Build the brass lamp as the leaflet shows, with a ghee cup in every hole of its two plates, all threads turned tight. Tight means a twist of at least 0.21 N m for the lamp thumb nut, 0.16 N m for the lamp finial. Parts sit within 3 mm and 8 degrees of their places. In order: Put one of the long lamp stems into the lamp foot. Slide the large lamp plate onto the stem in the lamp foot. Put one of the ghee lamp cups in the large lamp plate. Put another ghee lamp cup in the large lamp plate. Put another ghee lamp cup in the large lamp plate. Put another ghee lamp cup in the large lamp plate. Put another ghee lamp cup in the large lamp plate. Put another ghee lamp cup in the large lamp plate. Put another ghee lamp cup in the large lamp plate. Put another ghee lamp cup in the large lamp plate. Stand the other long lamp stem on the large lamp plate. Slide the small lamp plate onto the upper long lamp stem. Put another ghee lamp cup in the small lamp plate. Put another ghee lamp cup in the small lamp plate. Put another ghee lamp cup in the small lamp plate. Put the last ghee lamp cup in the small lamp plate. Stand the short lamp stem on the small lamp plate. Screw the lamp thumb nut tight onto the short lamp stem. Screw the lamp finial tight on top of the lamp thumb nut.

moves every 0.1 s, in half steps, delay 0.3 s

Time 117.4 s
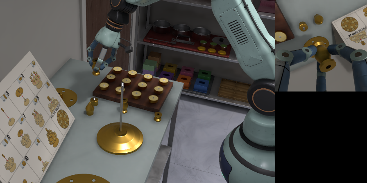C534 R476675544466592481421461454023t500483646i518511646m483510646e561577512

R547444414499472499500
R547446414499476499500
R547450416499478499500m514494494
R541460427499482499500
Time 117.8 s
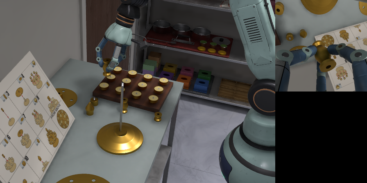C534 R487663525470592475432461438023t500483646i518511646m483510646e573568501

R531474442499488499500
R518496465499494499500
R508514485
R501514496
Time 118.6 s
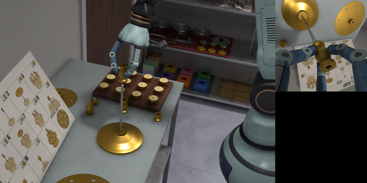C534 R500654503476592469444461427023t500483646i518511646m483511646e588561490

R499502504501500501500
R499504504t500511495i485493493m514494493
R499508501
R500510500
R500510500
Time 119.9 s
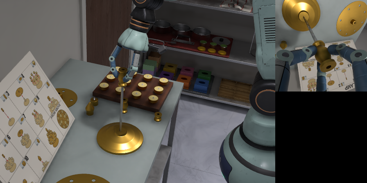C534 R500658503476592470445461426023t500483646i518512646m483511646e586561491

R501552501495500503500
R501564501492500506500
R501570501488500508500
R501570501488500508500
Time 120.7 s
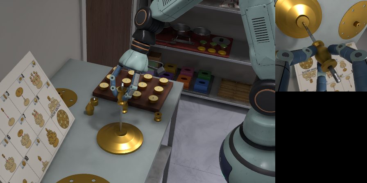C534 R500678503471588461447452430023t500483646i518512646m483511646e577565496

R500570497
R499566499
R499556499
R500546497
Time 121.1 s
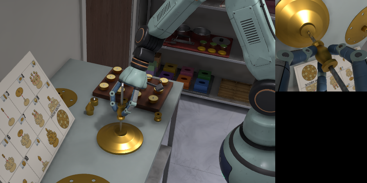C534 R500694503470587461448450431023t500484646i519512646m483512646e567570501

R500532497
R499520499
R499510499
hold
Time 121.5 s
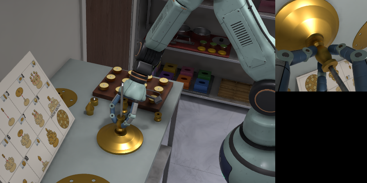C534 R500706503470587461448450431023t500484646i519512646m483512646e558577506

hold
R498502496t500504498i492495497m507496497
R498500496t500499500i500499500m500499500
R497498497t500498500i502501500m498501500
R499494499t500496500i504502500m497502500
R504478504t500488501i509505500m491505500
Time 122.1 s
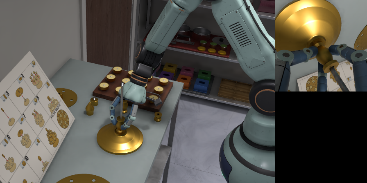C534 R500707504470587461448450431023t500485645i519514646m483513646e558578506

R512460511t500484501i509504500m491504500
R525452520501496499500i506501500m493502500
R540454522503492497500t500495500
R561472522504490496500i500499500
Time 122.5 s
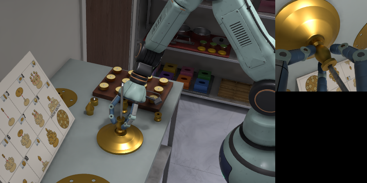C534 R500705504470587461448450431034t500479645i523516647m479515646e559576506

R575492515505486494500
R566506497507486495500
R548512476507486495500
R519518442509482492500
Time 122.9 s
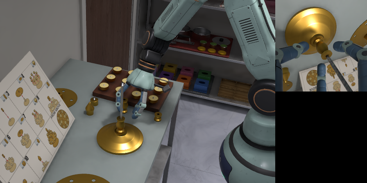C534 R509696508473588461450452427050t500467646i529517647m472517647e568570504

R495520415512478492500
R477518399514474494500
R467516393515472492500
R460516392517470493500
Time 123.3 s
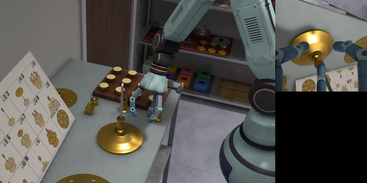C534 R520698503480591463458458420049t500467646i529517647m472517647e572568501

R455514394515470495500
R451514395517470496500
R446512398515470498500
R437510402517472499500
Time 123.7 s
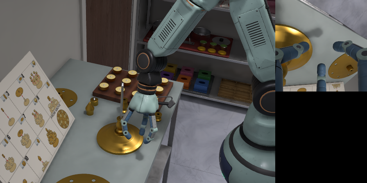C534 R512703478493596473476472407049t500467646i529517647m472517647e564571488

R432508408516472500500
R424508411516472500500
R419506417514474502500
R418506424511478502500
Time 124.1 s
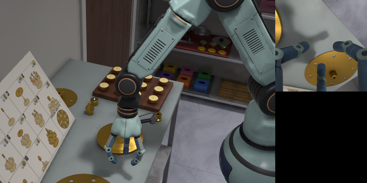C534 R502705458499599484495484401049t500467646i529517647m472517647e557576479

R422510434511482502500
R436514446509484502500
R451518459504490504500
R473526479502494504500
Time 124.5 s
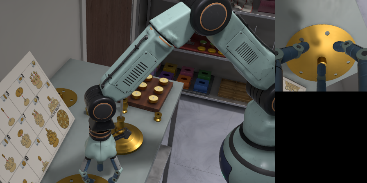C534 R485706440501600495514495401049t500467646i529517647m472517647e546587467

R493530493
R500518500
hold
hold
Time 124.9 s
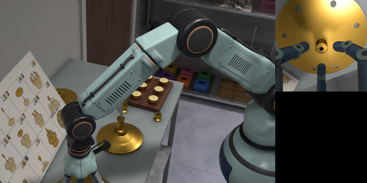C534 R475710431500600500523500403049t500467646i528517647m472517647e539597460

R500500500
R500502500t500504500i496497500m504497500
R499510499
R500520497t500504500i496497500m504497500
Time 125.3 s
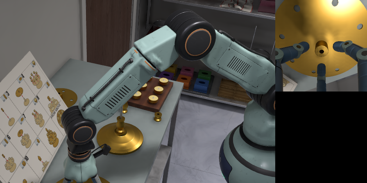C534 R475713431500600500523500403049t500467646i528517647m472517647e539598460

R501520499t500504500i495498500m504497500
R501516499t500504500i495498500m504497500
R500510500t500504500i495498500m504498500
Rt500504501i496497500m504498500
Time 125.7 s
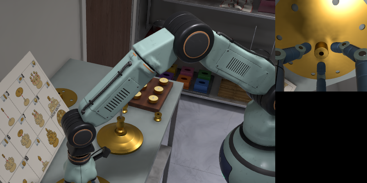C534 R475716430500600500523500403040t500472646i524514647m476514647e538600459

R500502500t500504501i496497500m504498500
Rt500504500i496497500m504497500
Rt500506500i499500500m504497500
Rt500503500m504497500
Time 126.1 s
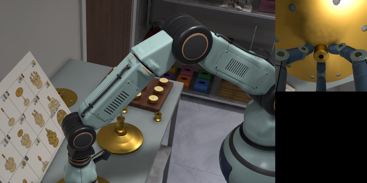C534 R475717430499600500523500403029t500477647i519511647m481511647e537601459

Rt500501499i498499499m501500499
Rt500509495i487492493m511494494
Rt500517492i478487488m519489488
Rt500518492i478487487m520488488
Rt500517492
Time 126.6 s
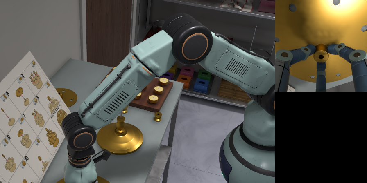C534 R475717430499600500523500403024t500479647i518511647m484509647e537601459

Ri480487488
R499496499i481486488
R500478500
R500454500500502500500t500518491i479485487m520488487
R500424500500506500500t500520490i476484485m523486485
R500400500500510500500t500522488i473484482m525484483
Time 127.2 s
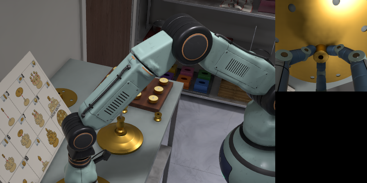C534 R475718430500600500523500403020t500481646i516510646m485509646e537601459

R499392501500514500500t500523487i472483480m525483481
R502398504500516500500
R503400511500516500500
R507402519501518499500
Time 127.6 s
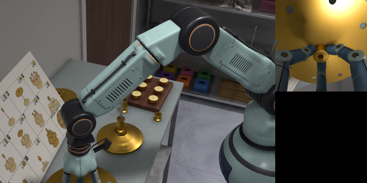C534 R475704430499600500519500402020t500481646i516509647m486509646e542594461

R512404532500518497500
R515410540499520499500
R519418551500520500500
R522424560501520501500
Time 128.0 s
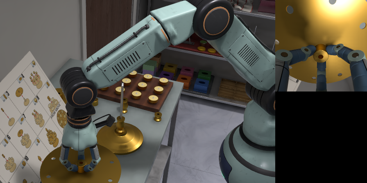C534 R475683433500600500506500400020t500481646i516509647m486509646e549585464

R525432568501520499500
R526438574501522499500
R526444576501522499500
R527450578500520500500
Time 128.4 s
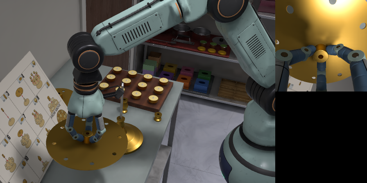C534 R479666444499600500491500400020t500481646i516509647m486509646e558576471

R530456580500520500500
R530460583501520499500
R531466586501520499500m524482482
R532474587501518499500
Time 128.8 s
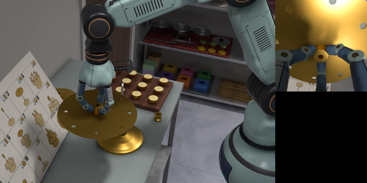C534 R484654460500600500475500403020t500481646i516509647m486509646e567569479

R534482589503518500500
R534490589501516501500
R531498586500514500500
R527506578501514499500
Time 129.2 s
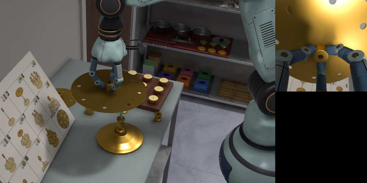C534 R491648479500600499461499408020t500481646i516509646m486508646e575565484

R519518557501510499500
R512526532503506500500
R506530514503504500500
R503528503
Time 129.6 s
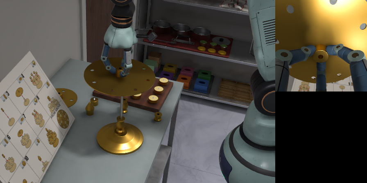C534 R497649498500600499451499413020t500481646i516509646m486508646e581563488

R501516499
R500502500500500500500
hold
hold
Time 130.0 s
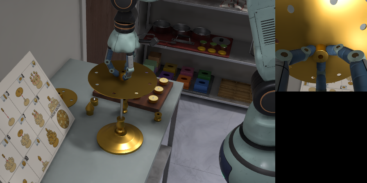C534 R499656502500600500448500415020t500481646i516509646m486508646e580564489

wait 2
R501496499499502499500i473482480
R500498497500506497500
R499500499501508496500
R500502500500504497500
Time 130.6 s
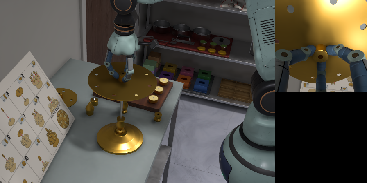C534 R499657502500600500448500415020t500481646i516509646m486508646e579564489

R500504500
R501504501
R501504501
R500504500
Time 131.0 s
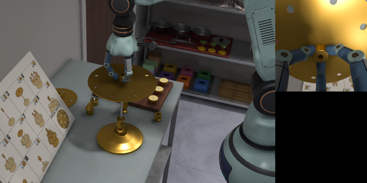C534 R498658502502600500444501417020t500481646i516509646m486508646e578564489

R500502500m523482482
hold
hold
hold
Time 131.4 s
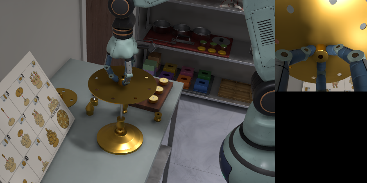C534 R498660502502600500445501417020t500481646i516509646m486508646e577565489

R501512501499500501500t500522488i476483482m521483484
R501530501493500505500t500520490i477484484m520484486
R503544503484500512500t500519490i479484486m518484487
R503548503474500520500i480485486
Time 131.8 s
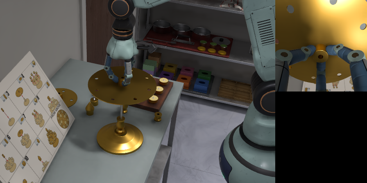C534 R499660502502600500445501417020t500481646i516509646m486508646e577565489

R504542504469500523500t500519491i480485487m517485488
R504540504466500523500t500518491i480486487m517486488
R504546504467500525500i481485487
R502552504469500523500
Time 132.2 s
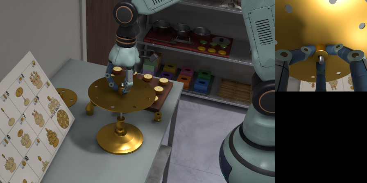C534 R499670502494599488445487417020t500480646i516509647m485508646e576565491

R500560503476500518500
R501562501485500511500t500517493m517485488
R500556500492500506500
R500550497t500516493i478488486m520488487
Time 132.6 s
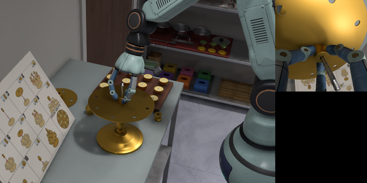C534 R499680502478591466450460424021t500481645i516510647m485508647e574567496

R500538497
R500524497
R500512497
hold
